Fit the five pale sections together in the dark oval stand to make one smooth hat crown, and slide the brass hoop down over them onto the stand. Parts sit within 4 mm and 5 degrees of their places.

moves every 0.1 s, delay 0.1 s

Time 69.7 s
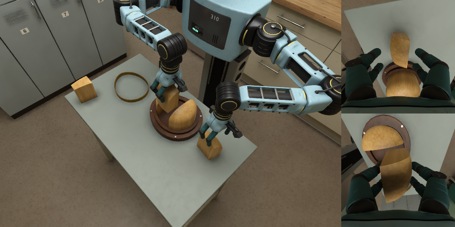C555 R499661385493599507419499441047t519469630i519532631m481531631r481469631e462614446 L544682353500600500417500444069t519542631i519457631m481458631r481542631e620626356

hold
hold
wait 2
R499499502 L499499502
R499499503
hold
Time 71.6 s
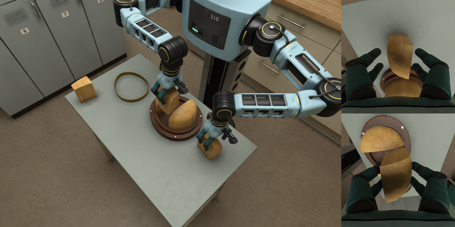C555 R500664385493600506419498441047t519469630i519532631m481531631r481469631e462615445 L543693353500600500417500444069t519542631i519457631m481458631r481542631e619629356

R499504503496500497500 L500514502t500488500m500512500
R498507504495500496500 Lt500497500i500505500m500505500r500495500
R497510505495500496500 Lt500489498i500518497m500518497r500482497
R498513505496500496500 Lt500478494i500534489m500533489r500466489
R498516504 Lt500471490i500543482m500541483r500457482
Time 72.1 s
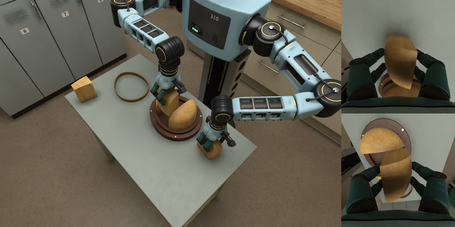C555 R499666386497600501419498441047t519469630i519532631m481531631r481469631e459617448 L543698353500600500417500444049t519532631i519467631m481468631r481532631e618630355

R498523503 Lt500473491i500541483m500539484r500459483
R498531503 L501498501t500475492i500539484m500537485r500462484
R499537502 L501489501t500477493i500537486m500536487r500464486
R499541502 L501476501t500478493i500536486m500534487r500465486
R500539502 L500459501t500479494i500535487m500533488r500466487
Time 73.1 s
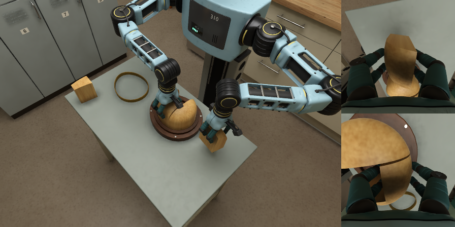C555 R498690386498600500419499441047t519469630i519532631m481531631r481469631e456629450 L543674353499600500417499444047t519531630i519468631m481469631r481531631e620625356

L500468502
L500481501
hold
hold
L500498502
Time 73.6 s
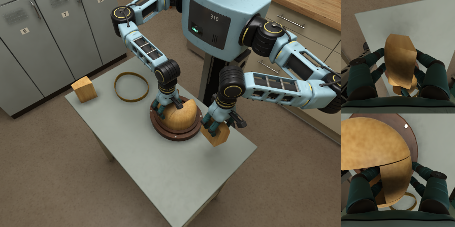C555 R498690386498600500419499441047t519469630i519532631m481531631r481469631e456629450 L543667353500600500417500444047t519531630i519468631m481469631r481531631e619623355

hold
R500499502t500516497i500473492m500473492r500527492
Rt500505499i500490498m500491498r500509498
R500498501t500499500i500501500m500501500r500499500
R500497501t500497500i500503500m500503500r500497500 Lt500480495i500534488
R501495501t500495500i500505500m500505500r500495500 L499498504
R501485502t500495500i500505500m500505500r500495500 L494496513500498500500
R499473502t500495500m500505500r500495500 L487494526501496501500
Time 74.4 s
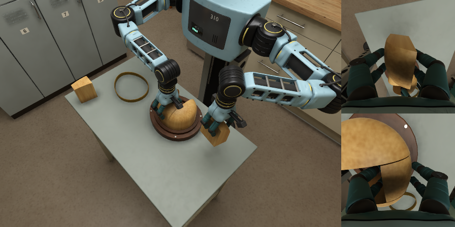C555 R498690386498600500419499441053t519466631i519535631m481534631r481465631e456629450 L543667353500600500417500444047t519531630i519468631m481469631r481531631e619623355

R494457504500503500500r500497500 L478492541502493501500
R485448507500506500500 L471490553502491502500
R469454514500514500500 L467488562503490502500
R451467521500522499500 L466487566503489502500
R437484526500528499500 L465487567504489502500e443494489
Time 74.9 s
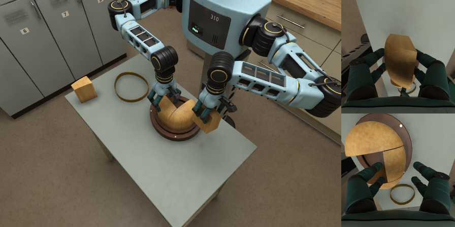C555 R495675387498600500416498446062t519461631i519539631m481539631r481461631e454622452 L535664368498600502422500437047t519531630i519468631m481469631r481531631e609623351

R429496529500531499500 L465488568504489502500e438491493
R426503530500533500500 L466489565504490502500e438490497
R425505531500533500500 L469491561504490502500
R426506531500533500500 L475496550503492501500
R426506530500533500500 L482501537503494501500
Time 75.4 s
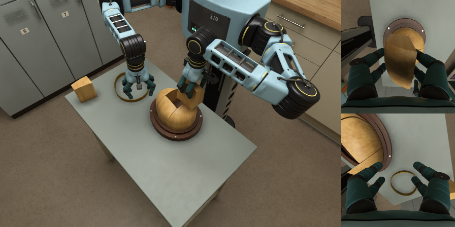C555 R465672398500600499401500487062t519461631i519539631m481539631r481461631e440622473 L520660394495600506433501426047t519531630i519468631m481469631r481531631e581619348

R426507530500533500500 L489503522
R426506529500533501500 L495502511
R426506530501533501500
R426506530501533501500
R426506530500533500500
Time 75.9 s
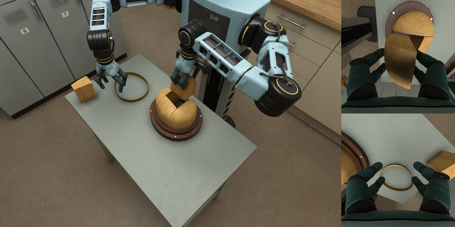C555 R436675409500600500405500531062t519461631i519539631m481539631r481461631e436623487 L516661402494600507436502423047t519531630i519468631m481469631r481531631e576619349

R427507529500533500500
R428507529500533500500
R433509527500531501500
R446511522500525501500
R461513516500518501500
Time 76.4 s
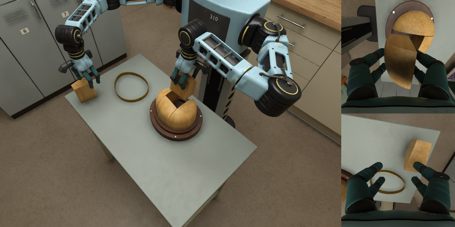C555 R408678420501600500427501569062t519461631i519539631m481539631r481461631e435625491 L516661402494600508436502423047t519531630i519468631m481469631r481531631e576620349

R477510510
hold
R497502501500502502500
hold
hold
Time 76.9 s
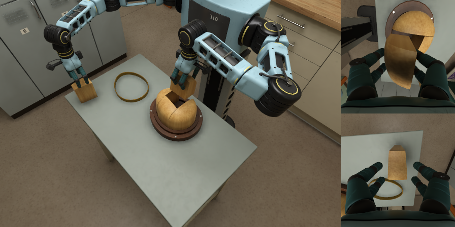C555 R400682423500600500436500577062t519461631i519539631m481539631r481461631e435626491 L516661402494600508436502423047t519531630i519468631m481469631r481531631e576620349

hold
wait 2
R502498500 L502499500
R503498499
L502499499
hold
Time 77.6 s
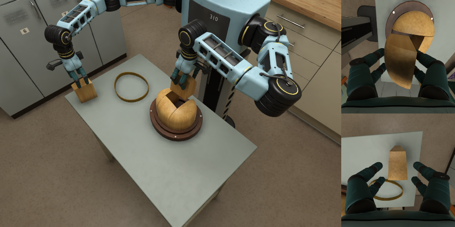C555 R400682422500600500436500577062t519461631i519539631m481539631r481461631e435626491 L516661402494600508436502423047t519531630i519468631m481469631r481531631e576620349

L502499500
hold
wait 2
R501505501 L502503500
R501511502 L502507500
R502517502 L502509499500499500500
